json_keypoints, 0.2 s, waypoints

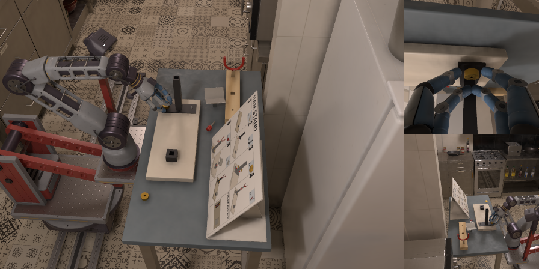R 538 25 61, 63 8 -78, -13 99 0, 33, tips 18 -24 147, 18 25 147, -18 7 146, -18 -7 146. Base. Camera 784 -1029 1121, -6 64 -76, 100 7 -2
{"arm": {"points": [463.0, 15.0, 153.7, 541.5, -1.6, 60.6, 534.8, 51.0, 60.7], "thumb": [18.1, -24.4, 146.7], "index": [18.4, 24.7, 146.7], "middle": [-18.4, 6.8, 145.7], "ring": [-18.4, -6.7, 145.6]}, "base": [0.0, 0.0, 0.000]}

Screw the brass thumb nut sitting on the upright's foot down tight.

{"arm": {"points": [464.2, 2.9, 152.4, 546.0, -0.5, 60.8, 531.3, 49.8, 60.8], "thumb": [18.6, -24.9, 146.6], "index": [18.4, 24.7, 147.2], "middle": [-18.4, 4.0, 144.6], "ring": [-18.4, -4.5, 144.5]}}
